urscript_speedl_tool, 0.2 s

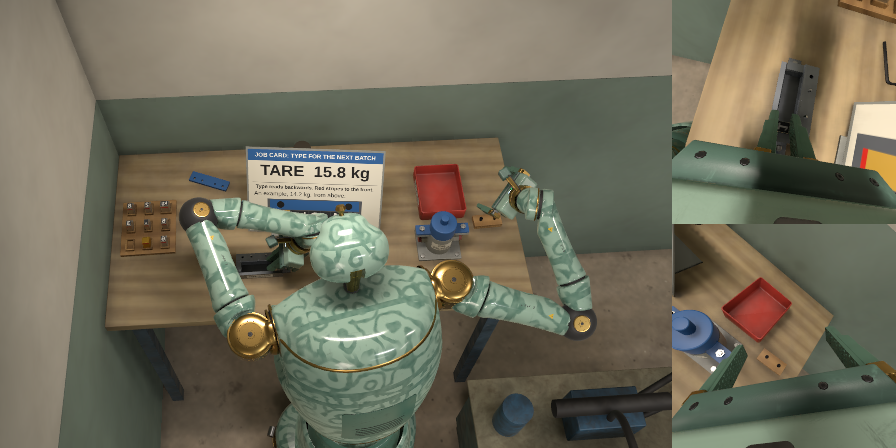R 455 1645 1051, -29 70 66, 57 -42 70, 110. L -132 1791 899, -56 83 -4, -7 0 100, 16. Base. Camera 1841, 2 87 50, 100 -2 0

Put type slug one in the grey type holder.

speedl(in_tool([0.000, 0.000, 0.000, 0.00, 0.00, 0.00]), a=5) # right
rq_move(0) # right
speedl(in_tool([0.000, 0.000, 0.000, 0.00, 0.01, -0.01]), a=5) # left
rq_move(182) # left
set_base([0.000, 0.000, 0.00])
